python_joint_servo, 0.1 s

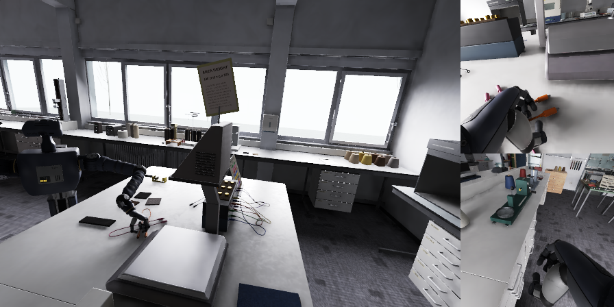R joints 132 88 -109 130 -108 84 -78, 458 -360 222, 30 37 -88, 64 -76 -10, 7, tips 18 31 106, 18 63 108, 7 43 74, -10 40 66, -21 39 59. L joints 71 62 -86 91 -145 66 -55, 637 445 1, 44 -15 -88, -32 -95 0, 11, tips 17 -29 107, 18 -66 108, 6 -44 74, -10 -40 66, -22 -39 59. Torso joints 720. Base. Camera 1700 332 761, -81 53 -25, 53 84 7
right.servo_j([2.301, 1.538, -1.906, 2.273, -1.878, 1.463, -1.361])
right.gripper.move(0.007)
right.move_thumb(0.018, 0.031, 0.106)
right.move_index(0.018, 0.063, 0.108)
right.move_middle(0.007, 0.043, 0.074)
right.move_ring(-0.010, 0.040, 0.066)
right.move_little(-0.021, 0.039, 0.059)
left.servo_j([1.237, 1.091, -1.494, 1.588, -2.539, 1.155, -0.959])
left.gripper.move(0.011)
left.move_thumb(0.017, -0.029, 0.107)
left.move_index(0.018, -0.066, 0.108)
left.move_middle(0.006, -0.044, 0.074)
left.move_ring(-0.010, -0.040, 0.066)
left.move_little(-0.022, -0.039, 0.059)
torso.move(0.720)
base.move(0.000, 0.000, 0.000)

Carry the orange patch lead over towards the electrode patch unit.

right.servo_j([2.301, 1.536, -1.907, 2.272, -1.878, 1.462, -1.360])
left.servo_j([1.235, 1.052, -1.493, 1.540, -2.541, 1.146, -0.962])
left.move_middle(0.006, -0.044, 0.075)
left.move_ring(-0.010, -0.040, 0.067)
left.move_little(-0.021, -0.039, 0.059)
